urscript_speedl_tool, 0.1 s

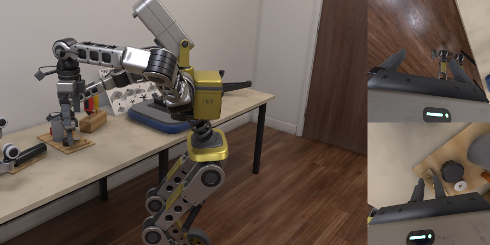R -546 818 1720, 1 100 0, -45 0 89, 23. L -341 441 1122, 0 100 0, -3 0 100, 110. Base. Camera 1528, 1 38 93, 100 -2 0

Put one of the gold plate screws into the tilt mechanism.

speedl(in_tool([0.000, 0.005, 0.041, 0.00, 0.00, 0.00]), a=5) # right
rq_move(201) # right
speedl(in_tool([0.000, 0.000, 0.000, 0.00, 0.00, 0.00]), a=5) # left
rq_move(0) # left
set_base([0.000, 0.000, 0.00])
